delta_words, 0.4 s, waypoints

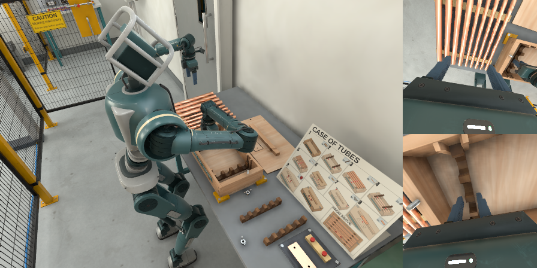R -22 883 958, 0 100 0, 42 0 -91, 31. L -107 661 1231, 0 100 3, 41 3 -91, 85. Base. Camera 941, -5 66 75, 100 8 0

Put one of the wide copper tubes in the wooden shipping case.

R right 19 up 110 near 35 tipaway 0 L right 33 down 93 away 29 tipnear 1 close 52 B500500500
